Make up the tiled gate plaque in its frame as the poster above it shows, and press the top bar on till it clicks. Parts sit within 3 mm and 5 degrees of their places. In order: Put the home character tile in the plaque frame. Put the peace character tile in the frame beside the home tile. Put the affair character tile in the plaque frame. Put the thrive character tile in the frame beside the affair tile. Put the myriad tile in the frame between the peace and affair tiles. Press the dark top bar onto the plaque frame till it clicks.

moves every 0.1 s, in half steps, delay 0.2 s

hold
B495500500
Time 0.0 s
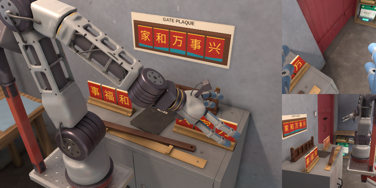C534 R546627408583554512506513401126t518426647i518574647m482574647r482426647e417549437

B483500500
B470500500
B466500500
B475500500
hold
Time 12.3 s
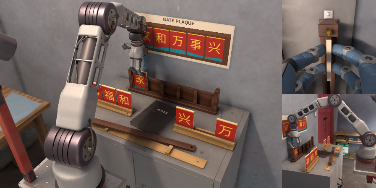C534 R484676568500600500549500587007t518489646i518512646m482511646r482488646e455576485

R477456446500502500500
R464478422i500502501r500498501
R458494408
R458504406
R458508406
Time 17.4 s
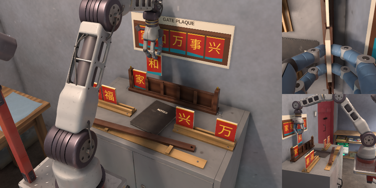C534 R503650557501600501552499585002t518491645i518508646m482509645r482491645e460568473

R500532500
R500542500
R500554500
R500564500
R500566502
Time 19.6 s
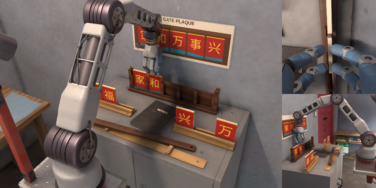C534 R500669557501600501552499585011t518485645i518512646m482513645r482487646e462571477

R391496487t500499501i500502500
R391502487
R391506487m500501500
R391506487
R391506487
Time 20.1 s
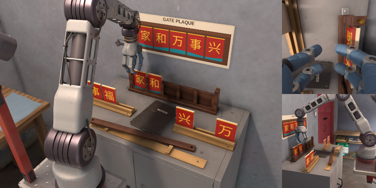C534 R475665554501600501552498585021t518481647i518518647m482518647r482481647e449563471

R391506487498498502500
R391506487
R393504487
R401502489
R413504490
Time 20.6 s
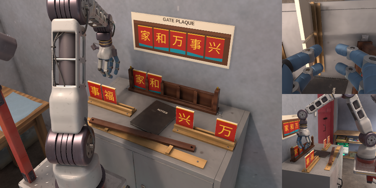C534 R446667551501600500552499586021t518481647i518519647m482519646r482481647e438560467

R436504493
R458502494500500502500
R480502497
hold
hold
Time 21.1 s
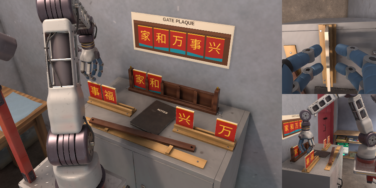C534 R428667548500600500552500586021t518481647i518519647m482519646r482481647e430558465

hold
R500518500t500502500i500498500m500499500r500502500
R500536500t500506500i500495500m500495500r500505500
R498548502i500495500
R498544500t500506500i500495500m500495500r500505500
R500534500t500504500i500495500m500495500r500505500
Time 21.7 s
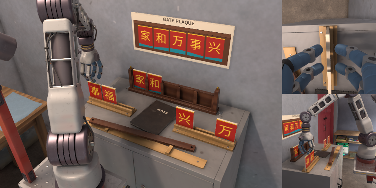C534 R428671548500600500552500586017t518484647i518517647m482517647r482483647e430559467

R500518500t500504498i500494498m500494498r500506498
R500508500t500515493i500479490m500479490r500520490
Rt500517491i500477487m500477488r500522488
Rt500519490i500473485m500474486r500526486
Rt500520490i500472484m500473485r500527485
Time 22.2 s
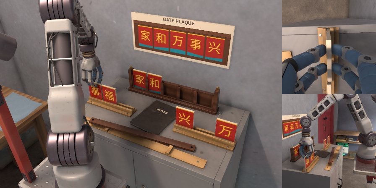C534 R428678548500600500552500586003t518491646i518510646m482510645r482490645e430561470

R500498500t500520489i500471483m500472484r500528484
R500488500m500473484
R500474500t500519490i500472484m500473485r500526485
R500448502m500474486
R503426505
R512408518t500518490i500473485r500525486
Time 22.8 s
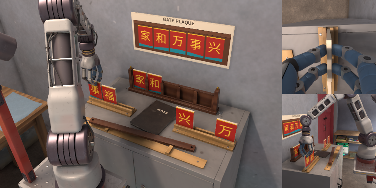C534 R428675548500600500552500586002t518492645i518510645m482509645r482491645e430560469

R522404531
R539412538
R558424530
R581450513
R598472495
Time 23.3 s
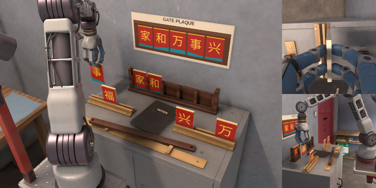C534 R434652555500600500552500586002t518492645i518510645m482509645r482491645e432558464

R605490484
R606498478
R606500476
R608500476
R608500476
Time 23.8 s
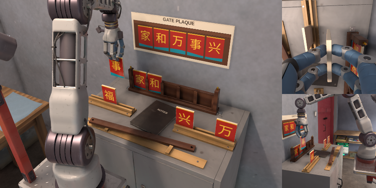C534 R460647552499600500552500586002t518492645i518510645m482509645r482491645e440558463

R606500476
R606500476
R606500476
R608500478
R606498478
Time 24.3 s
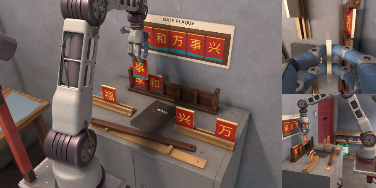C534 R489647546499600500552500586002t518492645i518510645m482509645r482491645e450559462

R606498476
R606500476
R608500478
R606500478
R600498477
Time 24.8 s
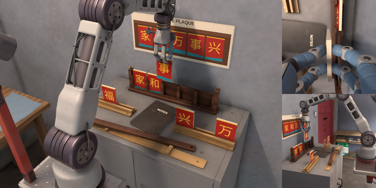C534 R517647540499600500552500586002t518492645i518510645m482509645r482491645e463563463

R587498482
R564500487
R540500491
R517498496
hold
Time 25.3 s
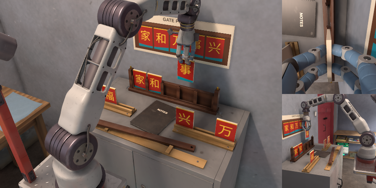C534 R539647535500600500552500586002t518492645i518510645m482509645r482491645e475570465

R500500500
hold
R500502500
R501514496500498498500
R503528494502498498500
R503536494502498498500
R500538498
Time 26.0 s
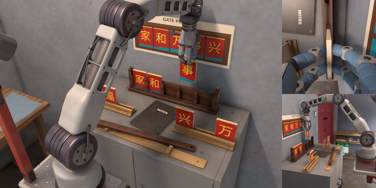C534 R540648535500600500551499586002t518492645i518510645m482509645r482491645e476570465

R500534500
R500532500
R500540500
R500554500
R500564500
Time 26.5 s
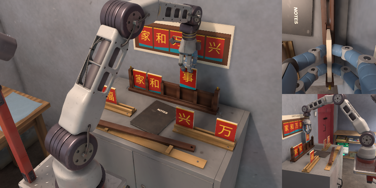C534 R541657534501600501550498586002t518492645i518510645m482509645r482491645e477571465

R500566500
R500558500
R500544500
R500528500
R500518500
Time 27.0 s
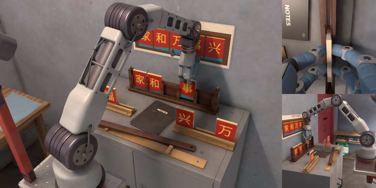C534 R541673534501600501550498586002t518492645i518510645m482509645r482491645e480574468

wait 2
R498502500t500514493i500478489m500480490r500519490
R498500500t500505498i500492497m500493497r500507497
R498498500t500499500i500500501m500500501r500500501
R500494500i500501500m500501500r500499500
R500482500
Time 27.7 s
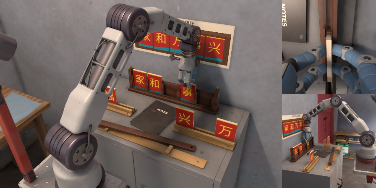C534 R541677534501600502550498586003t518491646i518510646m482510645r482491645e481575469

R498468498t500500499i500500499m500500499r500500499
R496450485t500497499i500502499m500502499r500498499
R494444467t500493500i500506500m500506500r500494500
R488458438t500493501r500493501
R482482413t500495501i500505501m500505501
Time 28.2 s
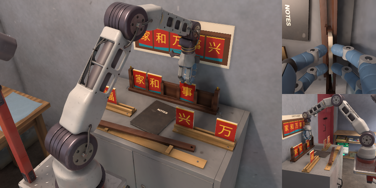C534 R540671533501600501550498586007t518489645i518512646m482512645r482489645e479573467

R479498398m500503501r500496501
R480504396498502502500
R480508396
R480508396
R481508405
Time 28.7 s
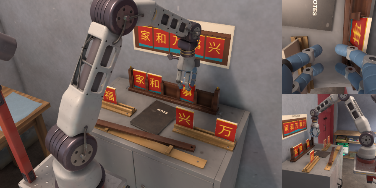C534 R536666511501600501551498586020t518482646i518518646m482518646r482482646e472562453

R483506417498500502500
R488506440
R493502463
R498502486
R499500496
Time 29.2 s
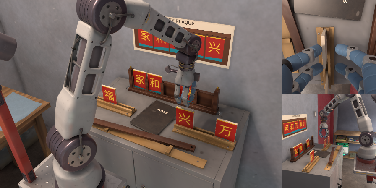C534 R532667488500600501551499586021t518482646i518518647m482518646r482481646e465555440

hold
hold
R500518500t500501500i500498500m500499500r500501500
R500536500t500504500i500495500m500495500r500504500
R500546502
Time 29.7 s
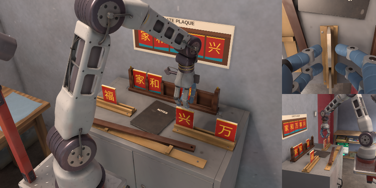C534 R531667486500600500551500586021t518482646i518518647m482518646r482481646e464555440

R500540502t500504500i500495500m500495500r500504500
R500530500t500504500i500495500m500495500r500504500
R500518500t500504500m500496500r500504500
Rr500504500
Rt500508497i500486494m500487494r500513495
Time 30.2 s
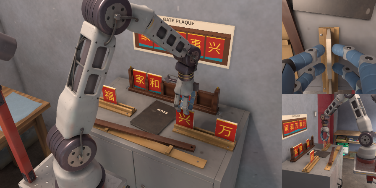C534 R531677486500600500551500586009t518487646i518512647m482513647r482486646e469557442

Rt500519490i500470483m500471483r500528484
Rt500526484i500463474m500463475r500535476
R500498500t500522487i500469480m500469481r500530481
R500488500t500520488i500470481m500471482r500528483
R500474500t500520489
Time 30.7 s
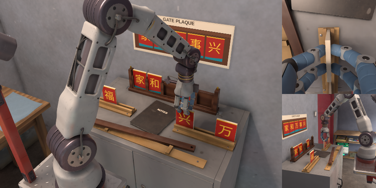C534 R531678486500600500551500586002t518490645i518508646m482508645r482490645e469557443

R500448500t500521488i500469480m500470481r500530482
R504426503t500522487i500468479m500469480r500531481
R510410515
R518404531
R526406544
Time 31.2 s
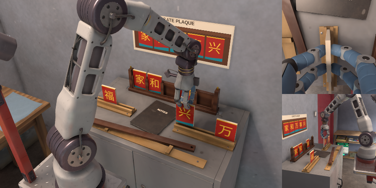C534 R531668486500600500551500586002t518491645i518508646m482508645r482491645e465555440

R535414553
R548438565i500467478m500468479r500531480
R558462577
R567484584t500523487
R567494584
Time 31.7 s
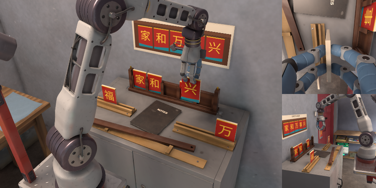C534 R539646498500600500551500586002t518491645i518508646m482508645r482491645e466556443

R564500577
R557500570
R541500552
R526498532
R512498514
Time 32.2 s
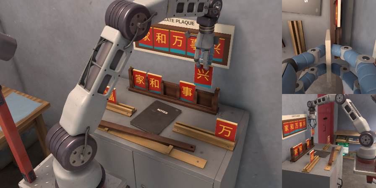C534 R556644519500600500551500586001t518491645i518508646m482508645r482491645e483571459

R503500505
hold
Rt500522487m500469480r500531481
R500502500
R502514498502500500500
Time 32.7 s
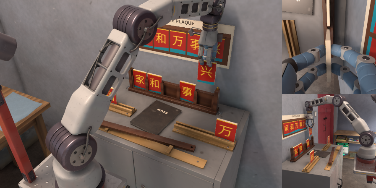C534 R559644523500600500551500586001t518491645i518508646m482508645r482491645e486575462

R503528496
R503546496502500500500
R500558500
R500552500
R498538500
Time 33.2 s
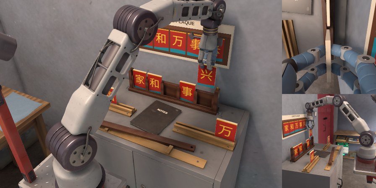C534 R559650523500600501551499586001t518491645i518508646m482508645r482491645e487575462

R500540500
R500554500
R500566500
R500566500
R500558500
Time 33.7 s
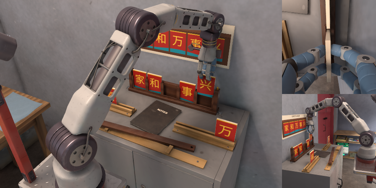C534 R560663523500600501551499586001t518491645i518508646m482508645r482491645e488577463

R500544500
R500528500
R500516500
R500506500
hold
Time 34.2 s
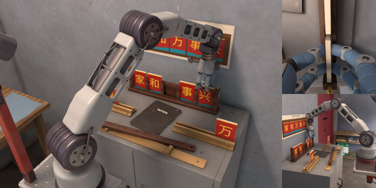C534 R559677523500600501551499586001t518491645i518508646m482508645r482491645e491580465

hold
Rt500512494i500482491m500483492r500517492
R500500500t500499500i500499500m500499500r500501500
R500496500i500501500m500501500r500499500
R500494500
R500482500t500500499i500500499m500500499r500500499
R500466498i500500499m500500499
R502450484t500495500i500504500m500504500r500496500
